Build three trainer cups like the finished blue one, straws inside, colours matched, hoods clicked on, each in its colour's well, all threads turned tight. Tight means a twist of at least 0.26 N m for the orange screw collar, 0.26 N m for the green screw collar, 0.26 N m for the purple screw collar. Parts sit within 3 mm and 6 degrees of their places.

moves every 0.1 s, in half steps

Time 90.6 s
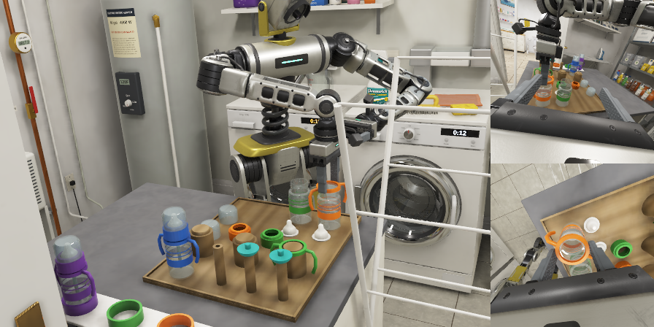C521 R544637545500600500444500417060e477565565 L554618585429501430430500571110e639611679

R500510500
R500510500
R500512500
R500512500
R500510500
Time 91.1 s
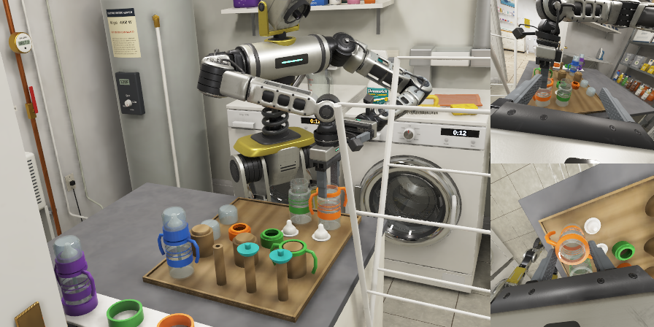C521 R544640545500600500444500417060e477566565 L554618585429501430430500571110e639611679

R500510500
R500508500
hold
hold
R500500500500500500517
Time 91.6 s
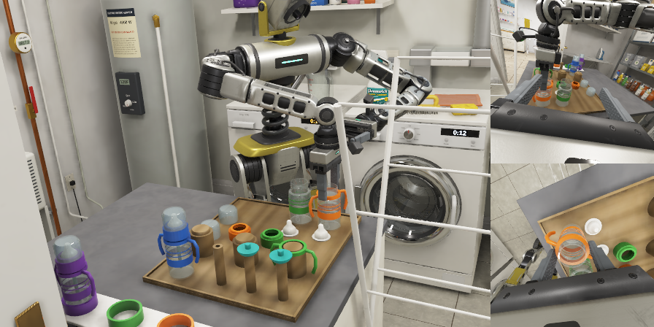C521 R544642545500600500444500417060e478567565 L554618585429501430430500571110e639611679

hold
hold
hold
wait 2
R500474500
R495450494498500499495
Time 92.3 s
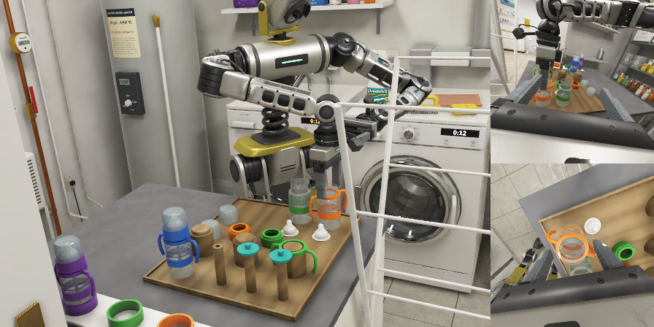C521 R544638545500600500444500417077e477566565 L554618585429501430430500571110e639611679

R476442470495506494500
R454452440493514489491
R434470415488520484500
R426488402486522483492e431502508
R423498397484522483500e438504510
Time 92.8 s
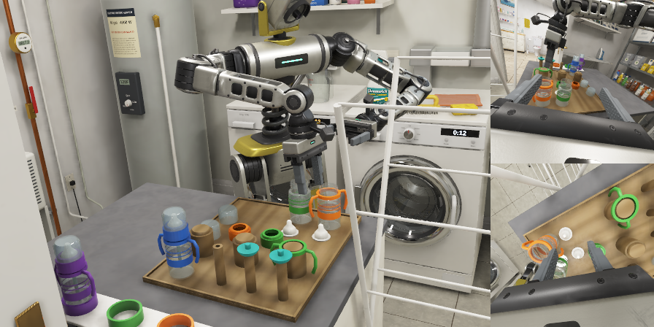C521 R529629526511599489432500427057e463563566 L554618585429501430430500571110e639611679

R423500397484524485493
R421500396482524484500
R421500396482522484492
R421498396481522486500
R423496399481524488493
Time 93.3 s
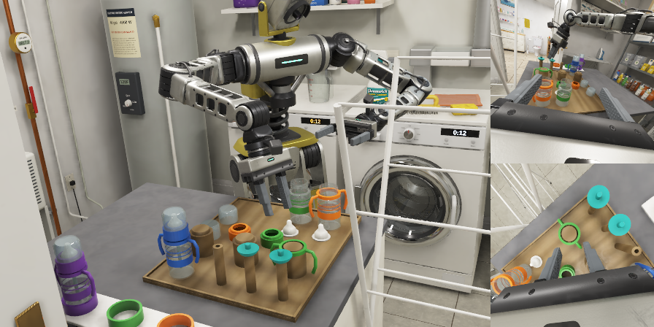C521 R508629497521593470418500443035e452567569 L554618585429501430430500571110e639611679

R425496404480522490500
R432498410482520490497
R445498428485516493500
R463498451489510495500
R484498476492506498500
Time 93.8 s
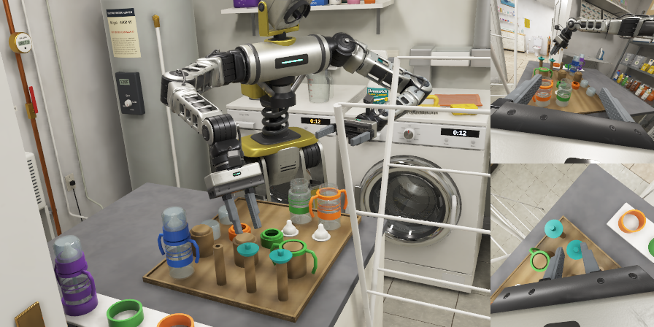C521 R493629479522587456410500456032e452571568 L554618585429501430430500571110e639611679

R496500492
R501500498
hold
hold
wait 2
R502518501501500498500
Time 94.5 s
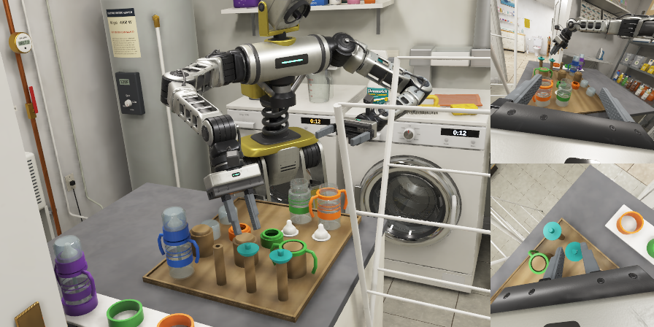C521 R493629478522586455410499456032e452572568 L554618585429501430430500571110e639611679

R502536501
R500542500
R500534500
R500520500
hold
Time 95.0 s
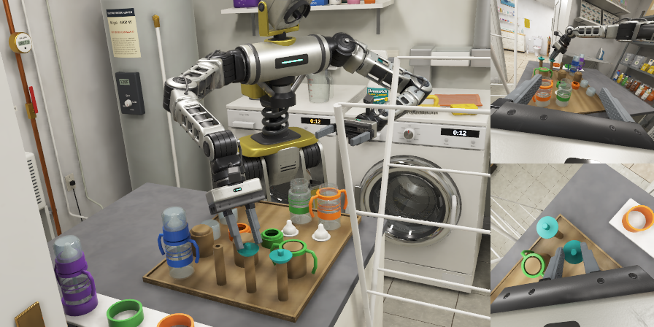C521 R493637478522586455410500456032e453576568 L554618585429501430430500571110e639611679

hold
R499500502502500501468
hold
hold
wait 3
R500474500
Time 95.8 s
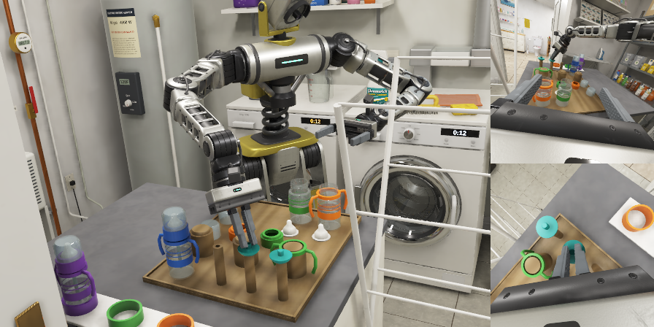C521 R493637478522587455410500456011e454576568 L554618585429501430430500571110e639611679

R500444500
R500412500
R499394502e492450506
R503382505500498500500e496444505
R514390517500492500500e493450508
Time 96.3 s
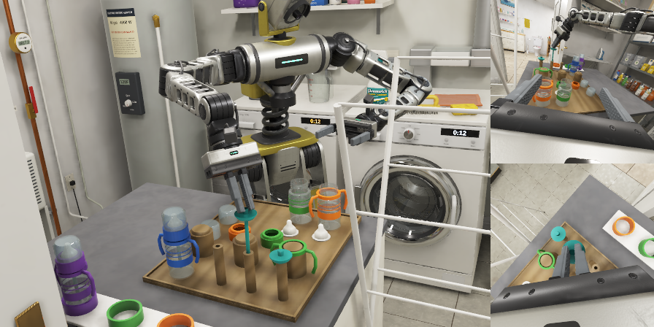C521 R493614479522587455410500456011e451565569 L554618585429501430430500571110e639611679

R541432550500478500500
R568478586500464500500
R579500602500456500500
R584504606500454500500
R586504606501454498500
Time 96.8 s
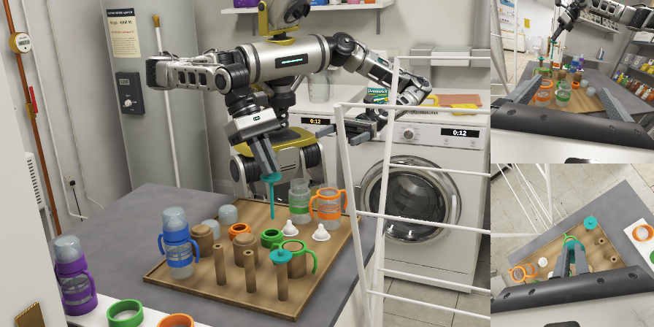C521 R510605500535586464428499430011e443561573 L554618585429501430430500571110e639611679

R583504605503454499500
R577504601503456499500e499492502
R572504593500460500500e504492499
R557502574500470500500
R538502552500480500500
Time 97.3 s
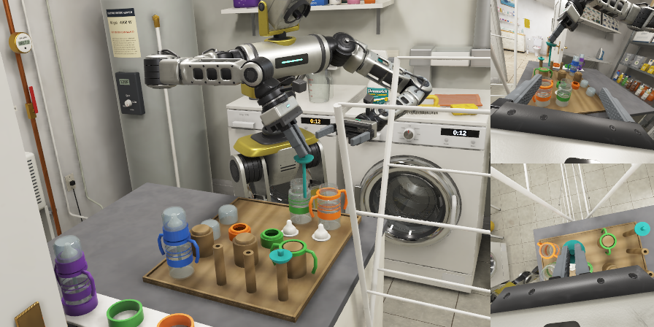C521 R529605525545586478458499409011e442560574 L554618585429501430430500571110e639611679

R521502527501488498500
hold
hold
hold
hold
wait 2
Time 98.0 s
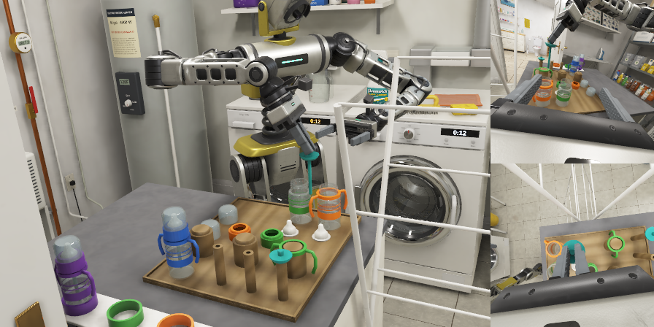C521 R532606529547586481463500407011e442560573 L554618585429501430430500571110e639611679

R514500517
R529500534
R543500551
R547504558
R547514557502502501500
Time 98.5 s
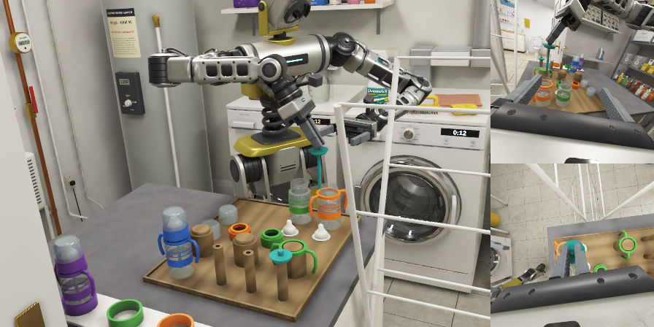C521 R540606538547586481463500407011e446559572 L554618585429501430430500571110e639611679

R540528548
R525552529500500500500
R507572511e506522494
R499580502e504524495
R500576500e504524495
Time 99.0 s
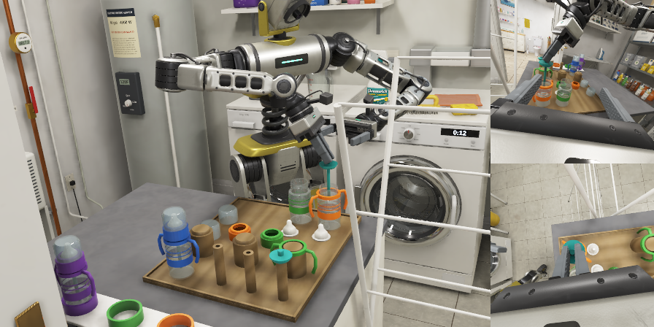C521 R545621545547586481462500407011e450562570 L554618585429501430430500571110e639611679

R500564500
R498548499
R498534499
R500526500
R500514500
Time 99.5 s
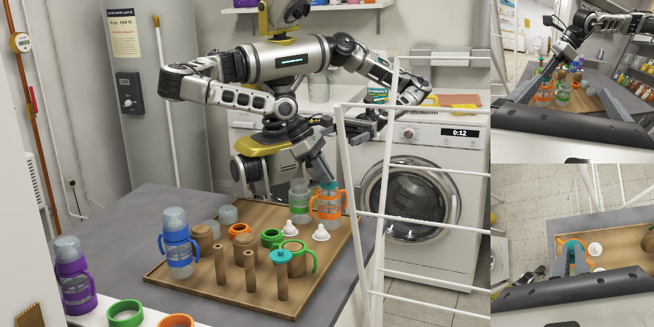C521 R545633545547586481462500407011e451567569 L554618585429501430430500571110e639611679

hold
hold
R500500500500500500521
hold
hold
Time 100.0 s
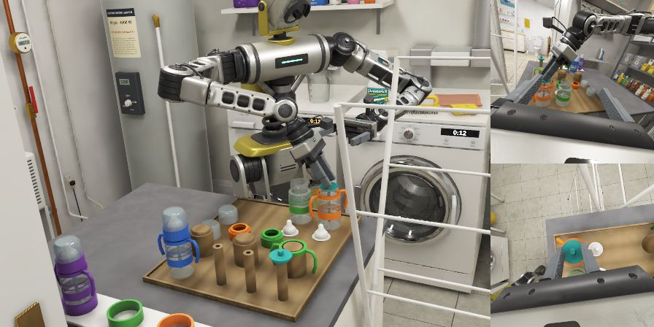C521 R545634545547586481462500407032e451568569 L554618585429501430430500571110e639611679

hold
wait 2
R499478497501492503500
R497460495502480507500
R494468492503458516500
R491486489504436522500
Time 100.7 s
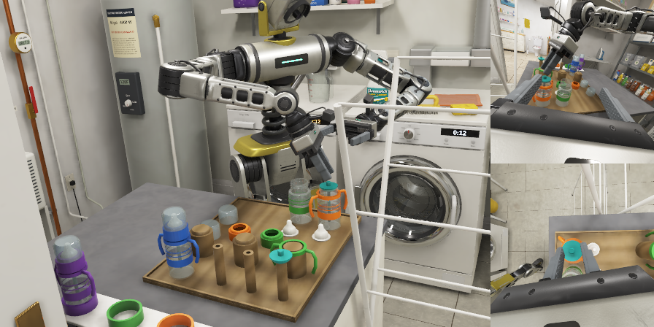C521 R544628544544589489478499403032e452566569 L554618586429501430430500571110e639611679

R488496484502424526500
R484500483498418527500
R483502480494416527500
R484502478490416526500
R485502474485416522500
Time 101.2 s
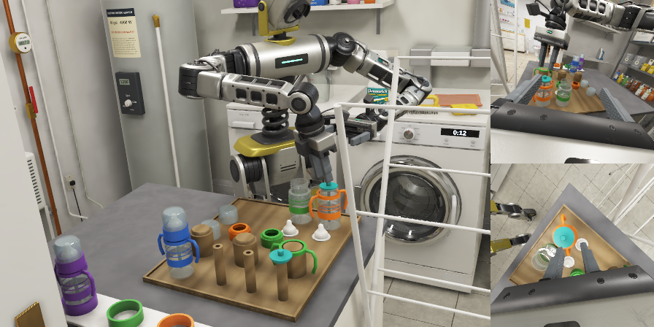C521 R540628539519598511550500413032e466566566 L554618585429501430430500571110e639611679

R484504472481418521500
R486524471480422519500e536498499
R489546474481430515500e525506499
R493570481487454509500e515526498
R497584491493480502500e509534499
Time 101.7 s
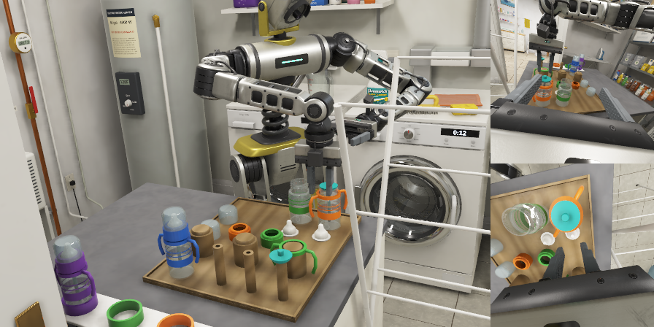C521 R537637532500600501592500460032e475568565 L554618585429501430430500571110e639611679

R499576497e509536497
R500556500e506526500
R500530500e502514501
hold
R500502500500500500500
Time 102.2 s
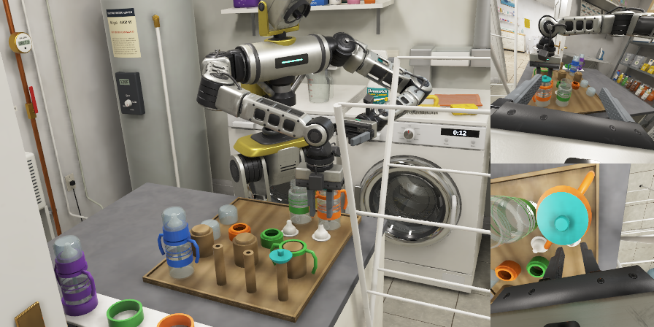C521 R537650532500600500593500462032e476574565 L554618585429501430430500571110e639611679

R500500500
hold
hold
hold
hold
R499500502
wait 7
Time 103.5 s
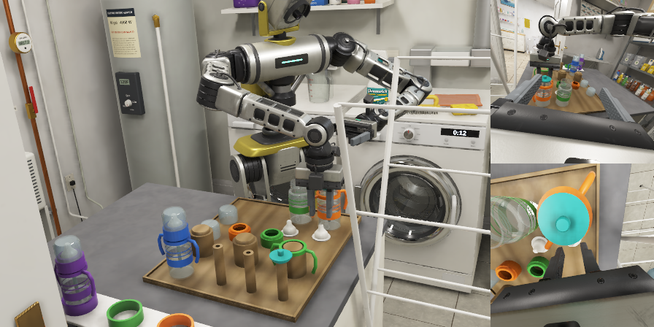C521 R537650532500600500593500463032e476574565 L554618585429501430430500571110e639611679

R500518500
R499534497499500502500
R499540497
R500534500
R499522502
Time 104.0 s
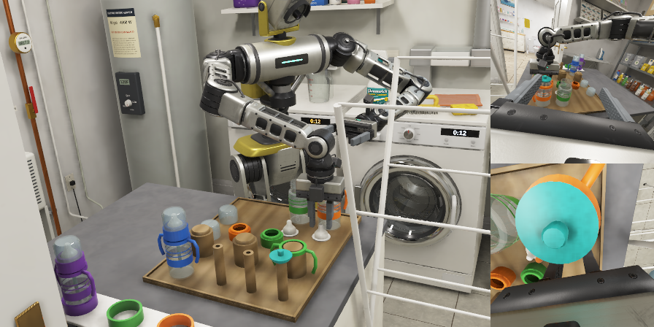C521 R537658532499600500593501463032e478578565 L554618585429501430430500571110e639611679

hold
R500500500
R500500500500500500468
hold
hold
hold
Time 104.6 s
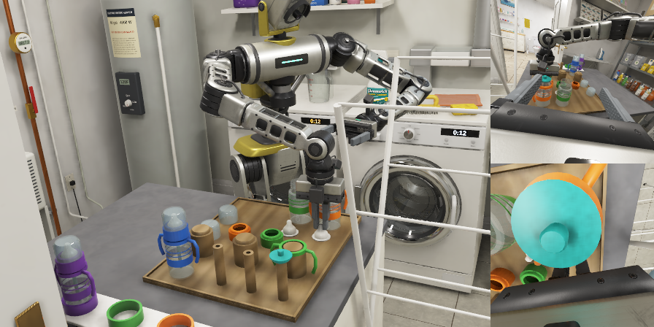C521 R537658532499600500593501463011e478578565 L554618585429501430430500571110e639611679

hold
hold
R500476500
R500448500
R502418501501502498500
R502402501501500498500
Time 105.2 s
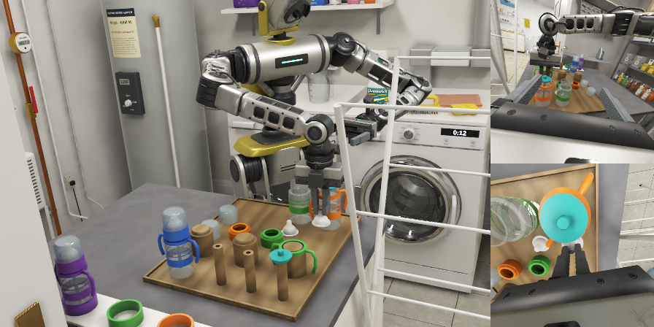C521 R537645532500600500592500462011e476573565 L554618585429501430430500571110e639611679

R501388503500496500500
R506388514500488500500
R520410538500468500500
R531438556502450501500
R531468556501448503500
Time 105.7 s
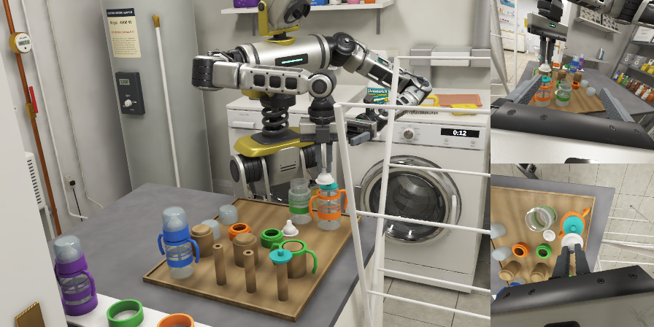C521 R542622541501600500599499489011e474562566 L554618585429501430430500571110e639611679

R524488543502460501500e512488502
R513500525500478500500
R505502510500492500500
hold
hold
hold
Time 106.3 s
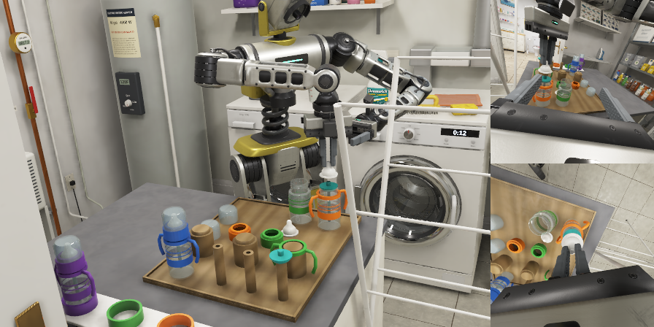C521 R544622545500600500600500503011e475560566 L554618585429501430430500571110e639611679

hold
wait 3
R500516500
R500532500
R500536500
R500528500
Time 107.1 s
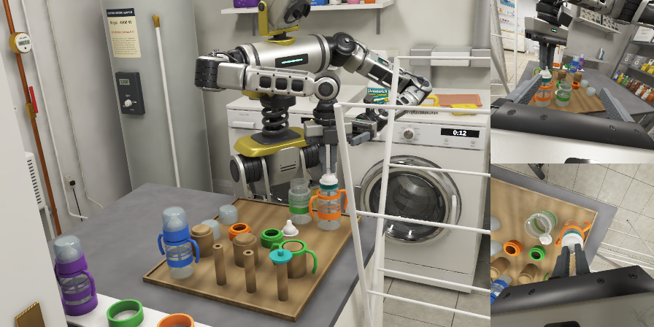C521 R544627545500600500600500503011e475563566 L554618585429501430430500571110e639611679

R500516500
hold
hold
R500500500500500500520
hold
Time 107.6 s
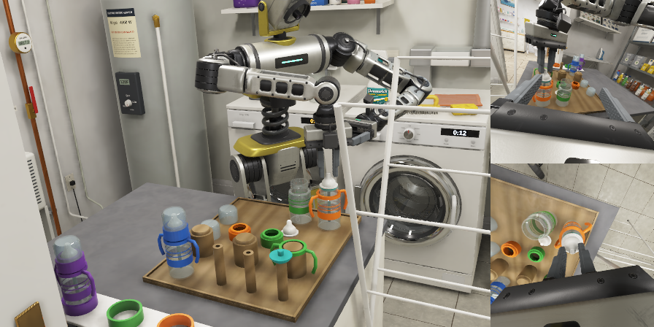C521 R544629545500600500600500503031e475564565 L554618585429501430430500571110e639611679

hold
hold
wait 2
R494478500500498500500
R484460499500496500509
R452470493500492500500
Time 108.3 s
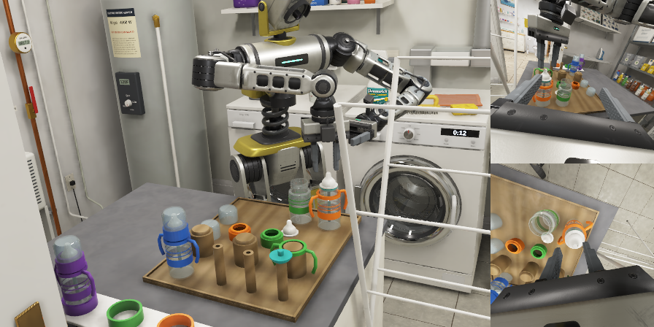C521 R542625545500600500600500504040e474562566 L554618585429501430430500571110e639611679

R418498489500488500508
R397530487500486500500
R397552489502484501507
R399560490502484501500e421522519
R399560490500484500508
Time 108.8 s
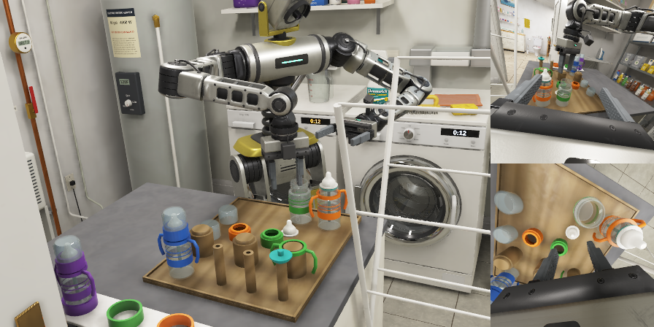C521 R514634542500600500598500519063e451565569 L554618585429501430430500571110e639611679

R399560490500484500500
R399560490500484500506
R405556489499486502500
R415550490499488502503
R435540493500490500500
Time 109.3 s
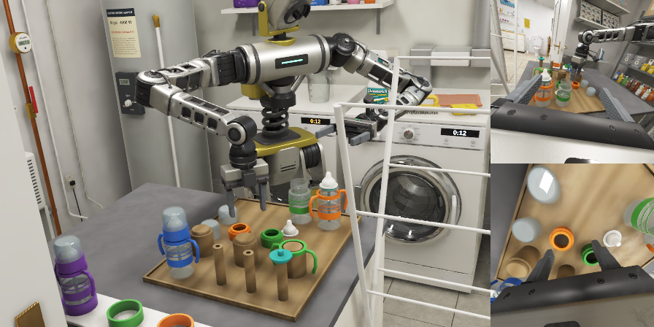C521 R489649539500600500595500532072e434572577 L554618585429501430430500571110e639611679

R454528494500492500500
R476514497
hold
hold
hold
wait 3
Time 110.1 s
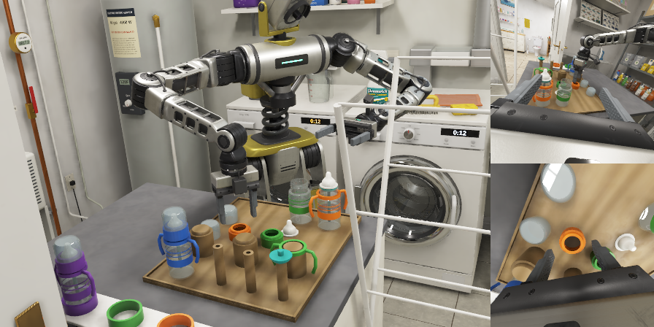C521 R485652539500600500594500534072e430573579 L554618585429501430430500571110e639611679

R500514500
R502530501
R502540501e514506490
R500538500
R498534499
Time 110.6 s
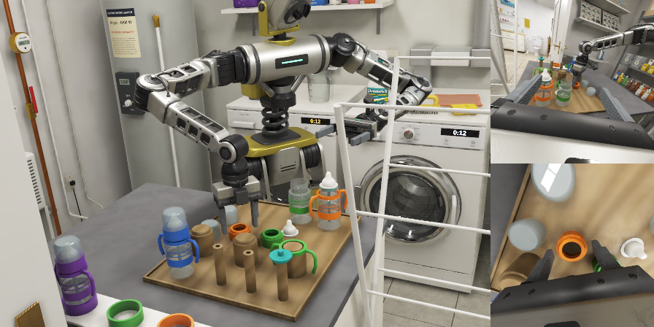C521 R485660539500600500594500534072e433575578 L554618585429501430430500571110e639611679

R500530500
R501518498
hold
hold
R499498502500500500460
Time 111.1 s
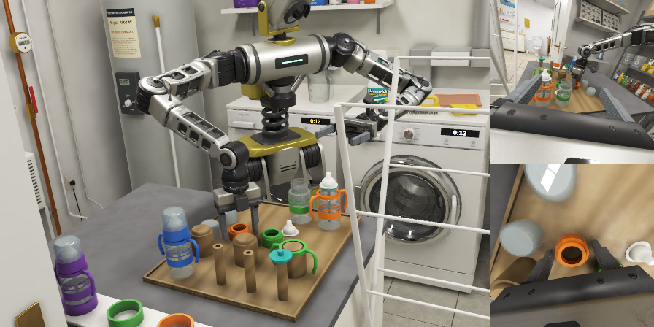C521 R485663538500600500594500534072e434576577 L554618585429501430430500571110e639611679

R500500500500500500460
R500500500500500500460
R500500500500500500490
R500500500500500500490
R500500500500500500490
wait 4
R508476500500498500500
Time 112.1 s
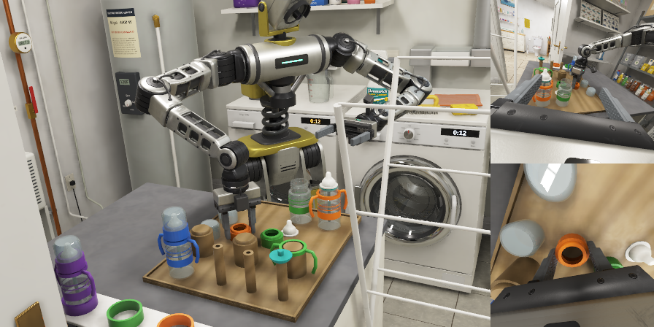C521 R485663539500600500594500534056e434576577 L554618585429501430430500571110e639611679

R520452502500494500500
R547434504500486500500
R573426508500476500500
R589420509500472500500
R593418510502470501500
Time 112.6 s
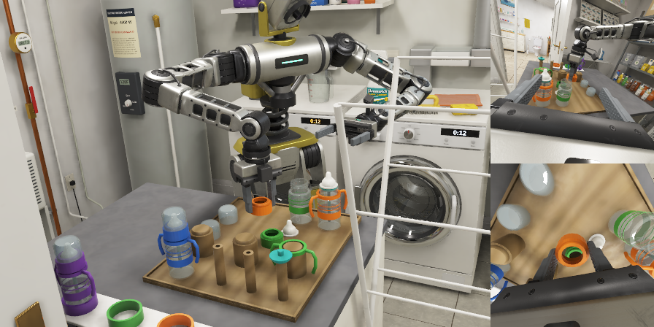C521 R502644540500600500586500551056e439571574 L554618585429501430430500571110e639611679

R593418512502470501500e561462473
R593416510500470500500
R595416511500468500500
R597424511500468500500
R600450510500468500500
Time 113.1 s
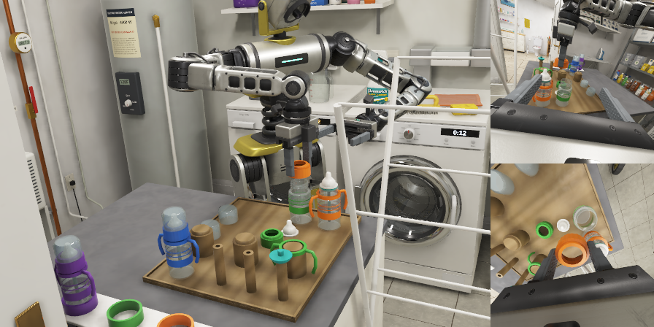C521 R528622543500600500567500574056e458562568 L554618585429501430430500571110e639611679

R600478510500468500500
R583498509500474500500
R558504508499482497500
R529504503499490497500
R508502500
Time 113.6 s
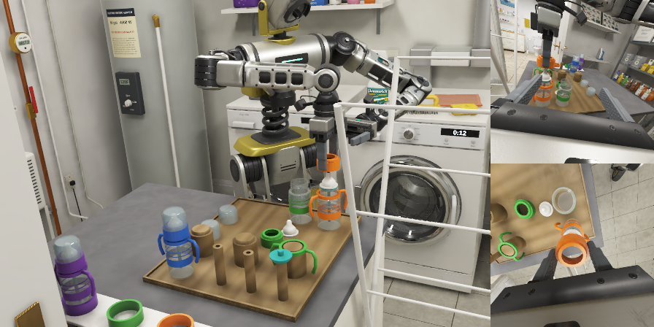C521 R544621545500600500553500585056e475561566 L554618585429501430430500571110e639611679

hold
hold
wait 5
R500522500
R498542499
R497550501500498500500e501518498
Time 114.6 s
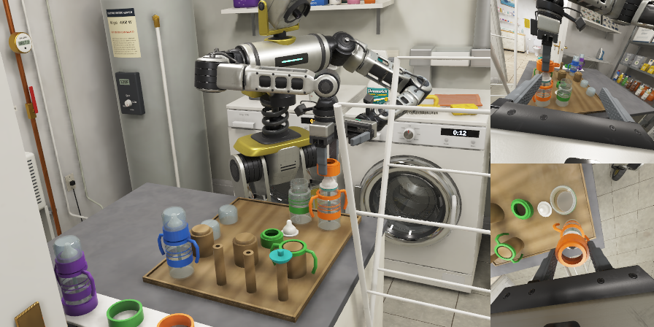C521 R544626545500600500553500585056e475564565 L554618585429501430430500571110e639611679

R500542500e503514499
R501526503e504506499
Re500502500
hold
hold
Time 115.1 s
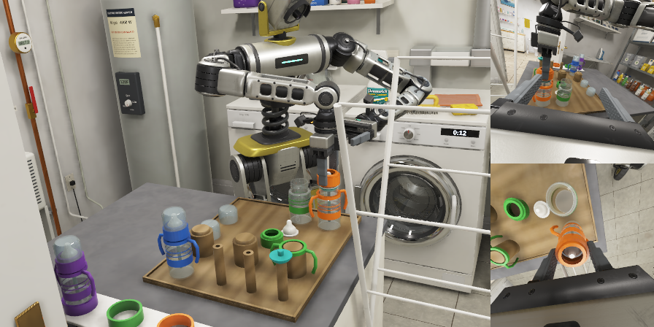C521 R544632546500600500552500585056e475565565 L554618585429501430430500571110e639611679

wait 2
R501504498
R501508498
R500510500
R500508500
R500508500
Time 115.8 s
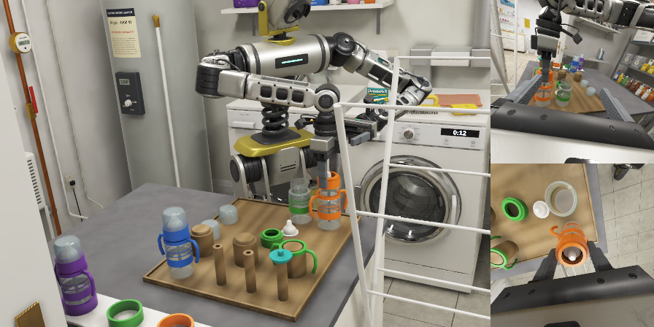C521 R544634545500600500552500585056e476566565 L554618585429501430430500571110e639611679

R500510500
R500510500
R500508500
R500506500
hold
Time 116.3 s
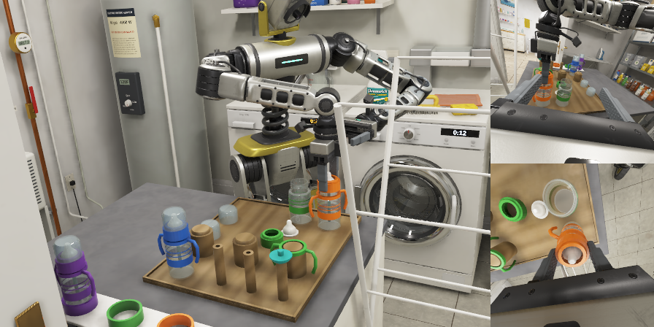C521 R544636545500600500552500585056e476567565 L554618585429501430430500571110e639611679

hold
hold
R500502500500512500500
R500504500500532500500
R500508500500556500500
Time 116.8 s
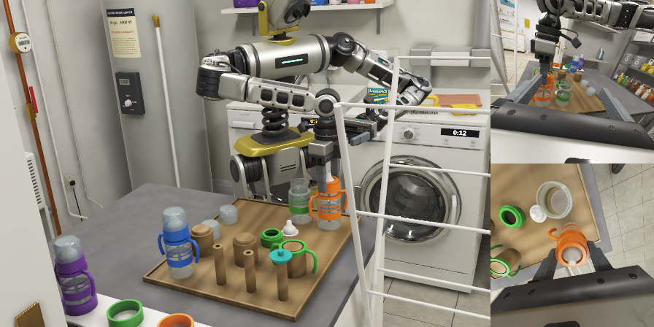C521 R544636545500600500565500576056e476568565 L554618585429501430430500571110e639611679

R500508500500578500500
R498508499500592500500
R498508499500596500500
R498508499500596500500
R500508500500596500500
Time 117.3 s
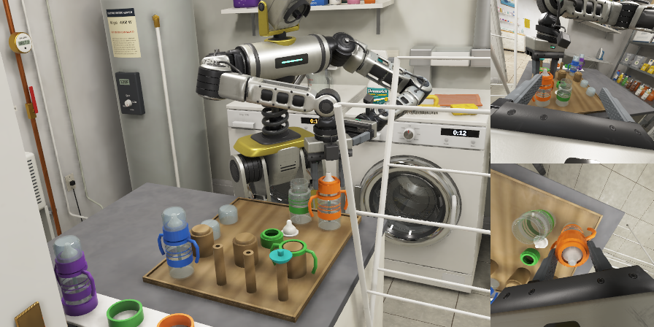C521 R544637546500600500600500501056e476567565 L554618586429501430430500571110e639611679

R500508500500596500500
R498508499500594500500
R498508499500594500500
R498508499500596500500
R500508500500596500500
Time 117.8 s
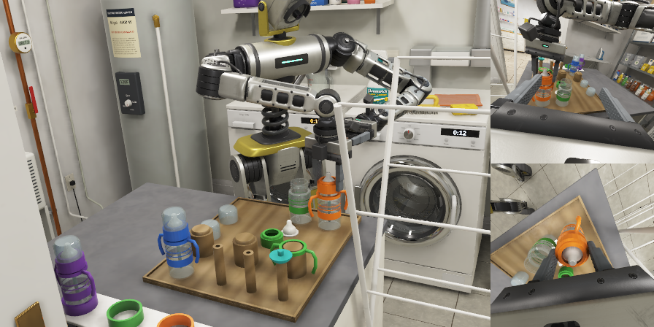C521 R544637545500600500564500424056e476567565 L554618586429501430430500571110e639611679

R500508500500596500500
R500506500500596500500
R498508499500596500500
R498508499500596500500
R500506500500596500500
